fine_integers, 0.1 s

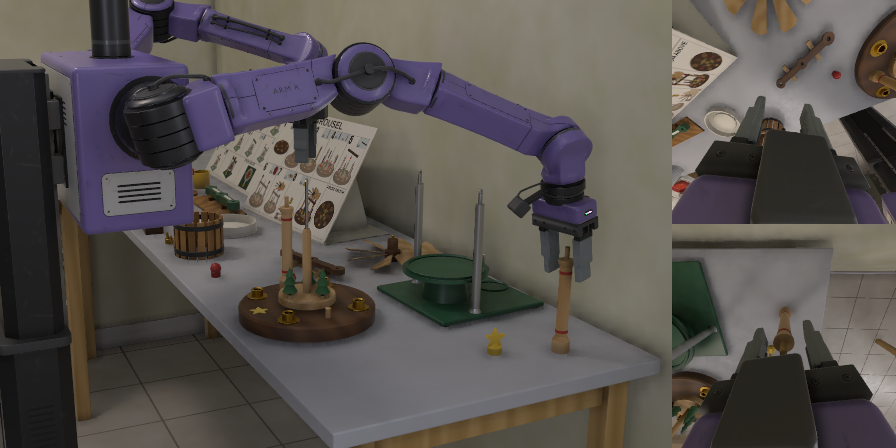R 695 -357 145, 17 3 -99, 20 -98 0, 52. L 501 270 242, 0 0 -100, -63 -78 0, 52. Base. Camera -245 -1464 591, 41 87 -26, 90 -43 0
69475,-35729,14544,-30995,-3059,-2675,5244,50062,26997,24174,-29623,10460,3,5156,0,0,0

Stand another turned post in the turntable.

69492,-35726,14529,-30985,-3126,-2672,1244,50051,27007,24173,-29613,10461,20,5156,-1,0,4
